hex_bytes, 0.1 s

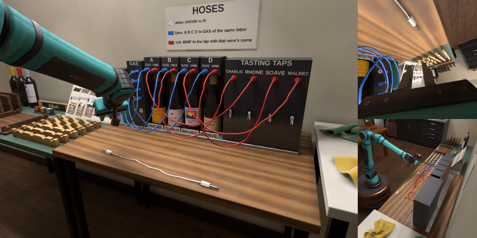R -293 267 841, -45 65 62, -81 0 -59, 24. Camera 427, -1 32 95, 100 3 0

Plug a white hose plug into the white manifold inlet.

8B580B86D76D80077DC6F
